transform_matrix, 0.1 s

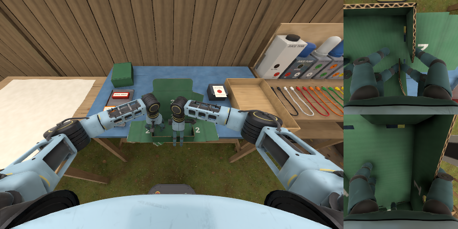R 420 -35 827, -18 0 -98, -98 2 18, 112, tips 18 -66 131, 19 66 131, -19 66 131, -19 -67 131. L 464 95 838, 1 0 -100, 2 100 0, 45, tips 19 30 132, 19 -30 131, -19 -7 126, -19 7 126. Base. Head 0 54. Camera 121 1 1445, 58 0 -81, 0 -100 0
right matrix: -0.016 -0.984 -0.179 0.420 -1.000 0.017 0.000 -0.035 0.003 0.179 -0.984 0.827; gripper: 0.112; thumb: 0.018 -0.066 0.131; index: 0.019 0.066 0.131; middle: -0.019 0.066 0.131; ring: -0.019 -0.067 0.131
left matrix: -1.000 0.016 0.011 0.464 0.016 1.000 0.003 0.095 -0.011 0.003 -1.000 0.838; gripper: 0.045; thumb: 0.019 0.030 0.132; index: 0.019 -0.030 0.131; middle: -0.019 -0.007 0.126; ring: -0.019 0.007 0.126
base: 0.000 0.000 0.000
head: 0.001 0.948

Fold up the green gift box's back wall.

right matrix: -0.018 -0.979 -0.205 0.421 -1.000 0.019 0.000 -0.037 0.004 0.205 -0.979 0.817; thumb: 0.018 -0.067 0.131; index: 0.019 0.064 0.132; middle: -0.019 0.063 0.132; ring: -0.019 -0.065 0.132
left matrix: -1.000 0.018 0.002 0.465 0.018 1.000 0.002 0.095 -0.002 0.002 -1.000 0.834; index: 0.019 -0.031 0.131; middle: -0.019 0.008 0.118; ring: -0.019 -0.008 0.118
head: 0.002 0.947
